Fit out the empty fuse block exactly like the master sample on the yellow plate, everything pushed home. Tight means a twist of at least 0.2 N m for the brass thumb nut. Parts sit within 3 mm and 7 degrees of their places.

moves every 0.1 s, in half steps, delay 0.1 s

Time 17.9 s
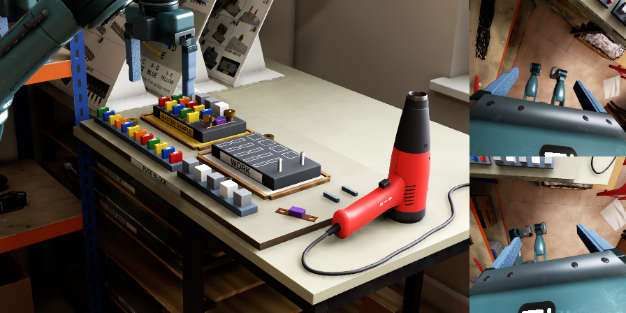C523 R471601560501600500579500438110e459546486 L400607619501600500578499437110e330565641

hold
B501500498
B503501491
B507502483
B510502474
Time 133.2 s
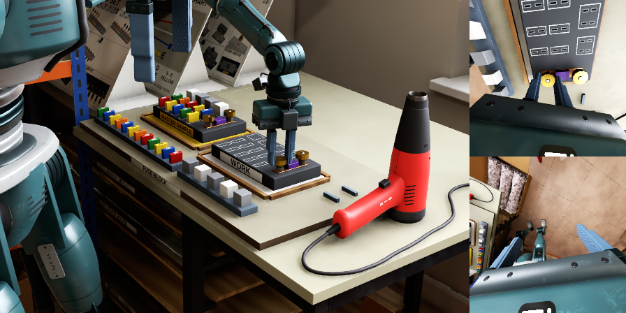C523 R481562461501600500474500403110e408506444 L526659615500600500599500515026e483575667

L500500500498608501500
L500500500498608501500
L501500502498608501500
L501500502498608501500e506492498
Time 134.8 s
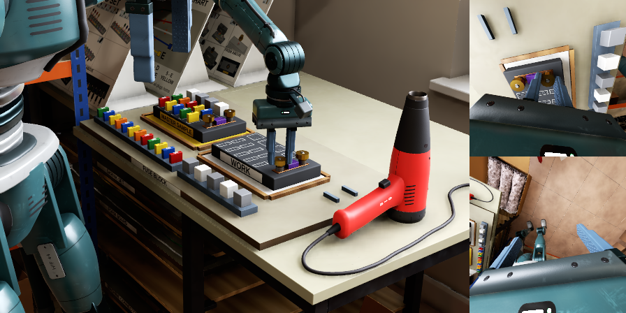C523 R481562461501600500474500403110e408506444 L526660615500600500400500502025e485571667

L502498499498606501500
L501498502500608500500e504492499
L501498502500610500500
L500498500501608502500
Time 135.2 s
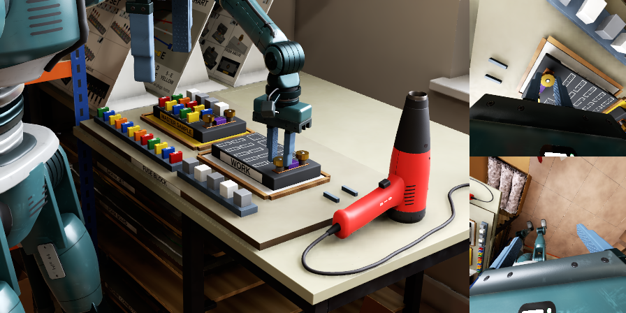C523 R481562461501600500474500403110e408506444 L526660615500600500433500575025e485570667

L500498500501608502500
L500498500499606503500e504490499
L498498501499608503500
L499498503498608501500
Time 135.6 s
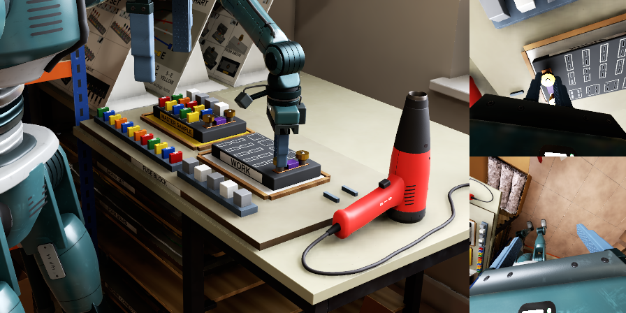C523 R481562461501600500474500403110e408506444 L526660615500600500499500600024e486569666

L499498503498606501500
L499498503501570502500
L499498503501526502500
hold
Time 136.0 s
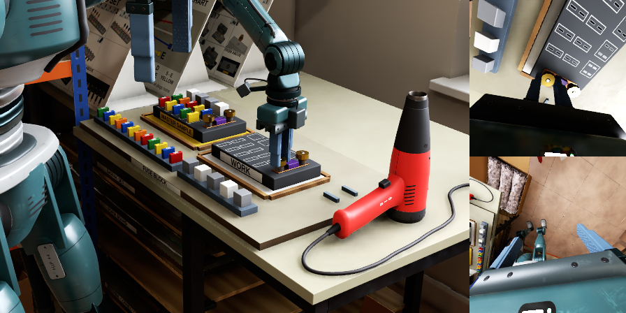C523 R481562461501600500474500403110e408506444 L526660615500600500566500575024e486569666

hold
L500498504500498500510
hold
hold
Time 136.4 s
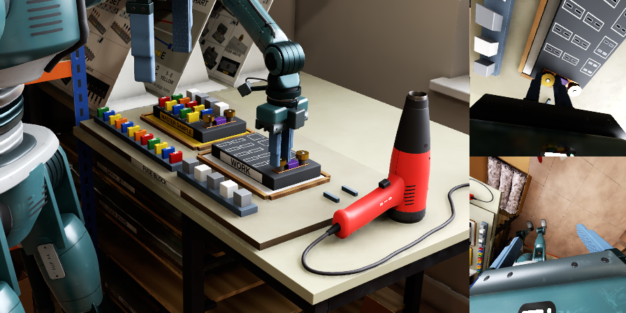C523 R481562461501600500474500403110e408506444 L526660615500600500567500574026e486569666

hold
L499500498501498502500
L499500498500464500500
L500500500500418500500e502496499
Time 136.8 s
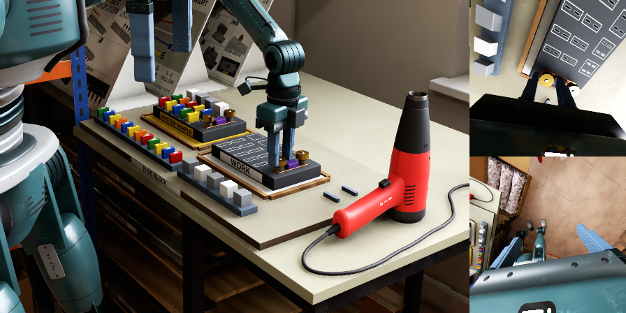C523 R481562461501600500474500403110e408506444 L526659615500600500566500575034e486569666

L500502500502398499500
L502500499502394499500
L500500500502390499500
L498500501501392497500
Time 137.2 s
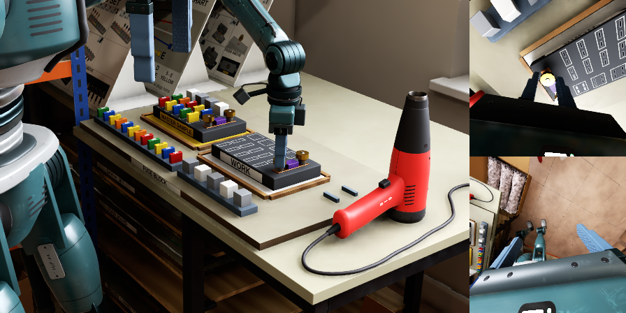C523 R481562461501600500474500403110e408506444 L527660615500600500502500600034e486569666

L500500500501392497500
L500500500502392499500e498504501
L500500500502392499500
L499500498500390500500e500500500
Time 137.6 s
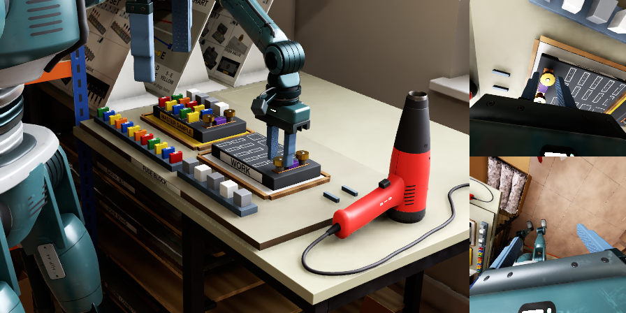C523 R481562461501600500474500403110e408506444 L526659615500600500428500569034e485570667

L500500500500392500500
L500500500502392499500
L498502501502394499500
L500500500501392497500
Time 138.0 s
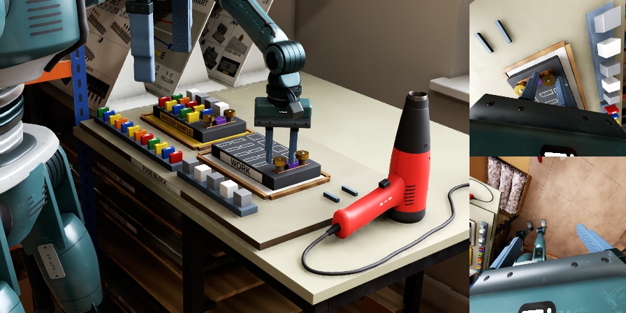C523 R481562461501600500474500403110e408506444 L526660615500600500401500483034e485572667

L500500500502390499500e500500500
L500500500502392499500
L501500497502394499500
L499500498500392500500
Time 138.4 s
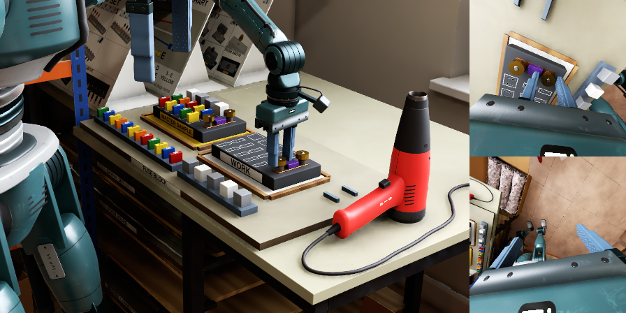C523 R481562461501600500474500403110e408506444 L526660615500600501438500422034e485572667

L500500500499392498500
L500500500501392497500e500500500
L500500500502392499500
L500500500500392500500
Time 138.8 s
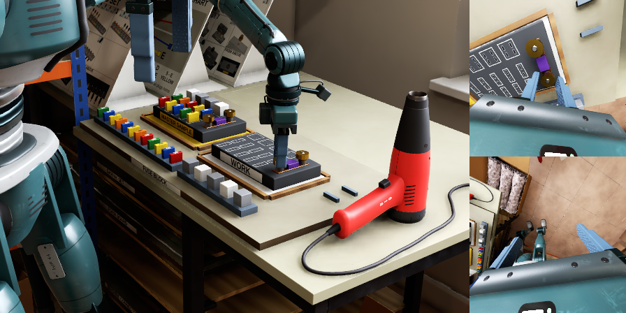C523 R481562461501600500474500403110e408506444 L526660615500600500525500403034e484573667

L500500500500390500500
L500500500502390499500
L498500501502394499500e500500500
L500500500502394499500
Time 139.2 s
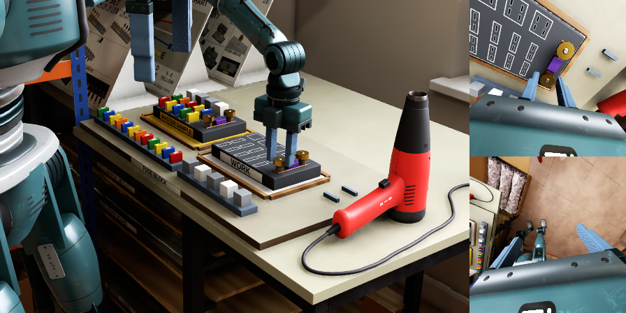C523 R481562461501600500474500403110e408506444 L526660615500600500589500454034e483575667

L500500500502392499500
L499500498502396499500
L500500500499428498500
L500500500499472498500
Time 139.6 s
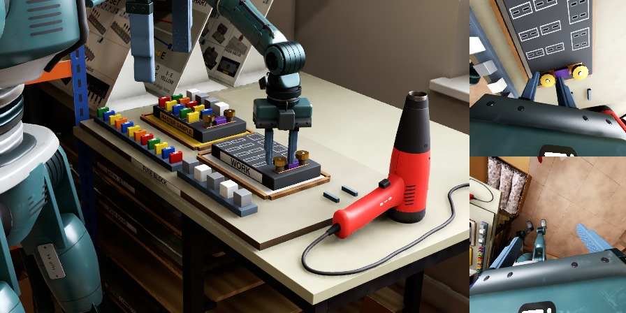C523 R481562461501600500474500403110e408506444 L526659615499600501597500523034e483576667

hold
L500500500500500500466
hold
hold
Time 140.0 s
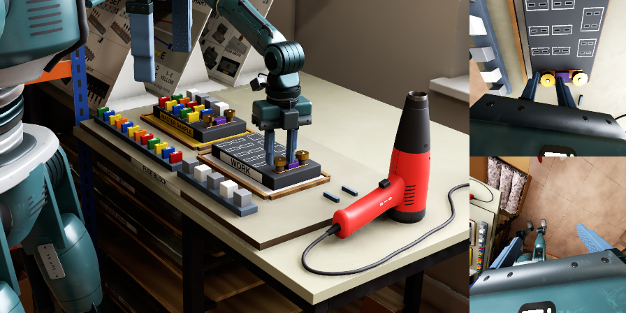C523 R481562461501600500474500403110e408506444 L526659615500600500594500535030e482576668

hold
L500500500500504500500
L500500500500538500500e506492498
L500500500500582500500
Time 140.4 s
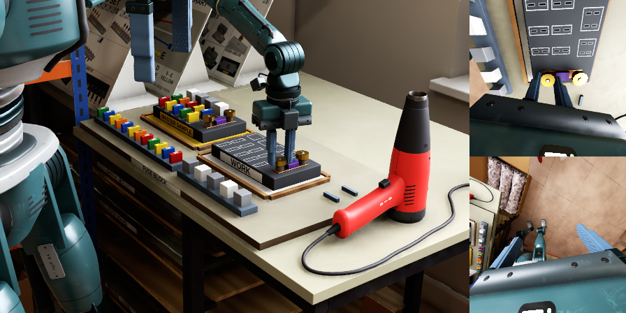C523 R481562461501600500474500403110e408506444 L526659615500600500594500534026e482576668

L500500500498602501500
L500500500499608503500
L500500500499610503500
L500500500498608501500e507492495
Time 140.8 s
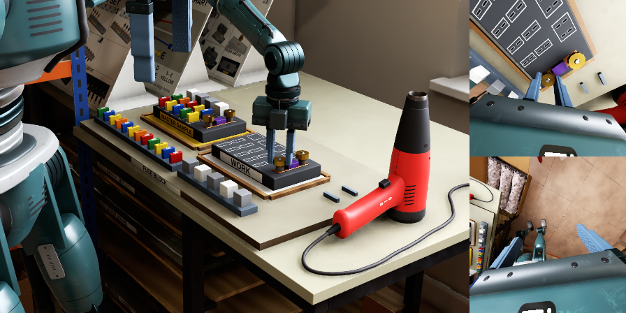C523 R481562461501600500474500403110e408507444 L526660615500600500589500455026e483575668

L500500500498608501500
L500500500500606500500
L500500500500608500500
L502500499498610501500
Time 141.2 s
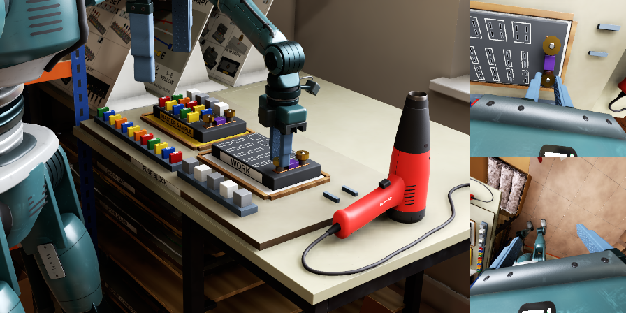C523 R481562461501600500474500403110e408506444 L526660615500600500538500407026e484573667

L502500499499608503500
L502500499498610501500e506490498
L502498499498608501500
L501498502500606500500
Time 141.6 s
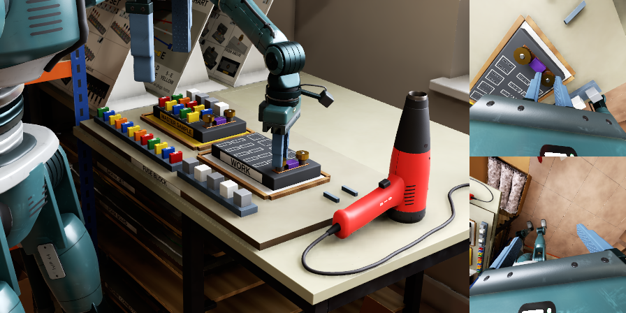C523 R481562461501600500474500403110e408507444 L526660615500600500448500415026e485572667

L501498502498608501500
L501498502498608501500
L502498499498608501500e504490499
L502498499498608501500
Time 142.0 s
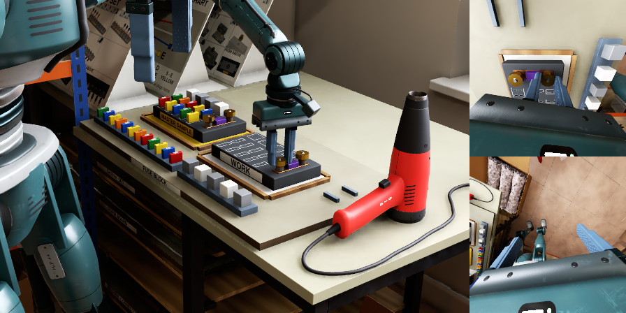C523 R481562461501600500474500403110e408506444 L526660615500600500402500481026e485571667

L501498502500608500500
L501500502500608500500
L501498502498610501500
L501498502498606501500e504490499
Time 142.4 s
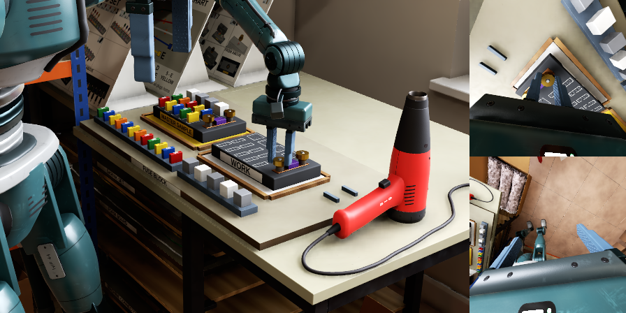C523 R481562461501600500474500403110e408506444 L526660615500600500419500559025e485571667

L499500498500472500500
hold
hold
hold
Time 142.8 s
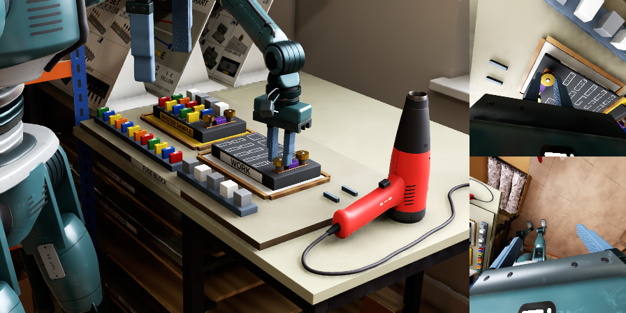C523 R481562461501600500474500403110e408506444 L526660615500600500418500557025e485570667

hold
L500500500500506500500
L500500500500512500500
hold
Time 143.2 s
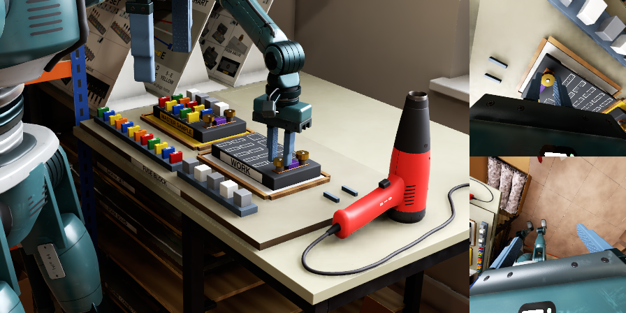C523 R481562461501600500474500403110e408506444 L526660615500600500419500559024e485570667

hold
L500500500500504500510
hold
hold
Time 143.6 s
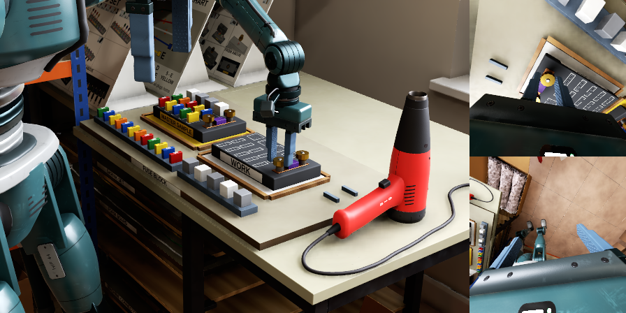C523 R481562461501600500474500403110e408506444 L526660615500600500421500561034e485570667

hold
L500500500500494500500
L500500500502458499500
L500502500502418499500
